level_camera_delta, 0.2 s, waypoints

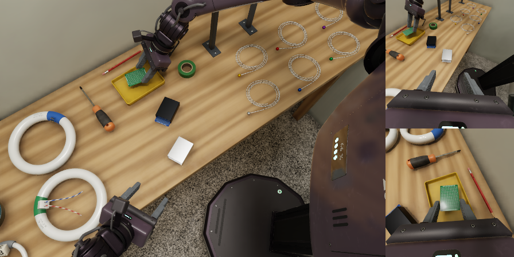R -162 818 509, -54 81 -22, -38 0 93, 49. L -102 708 96, 36 67 65, 88 0 -48, 68. Camera 866, 0 93 36, 100 0 0

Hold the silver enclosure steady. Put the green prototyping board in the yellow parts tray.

R501516500500500500487 L500500500500500500500
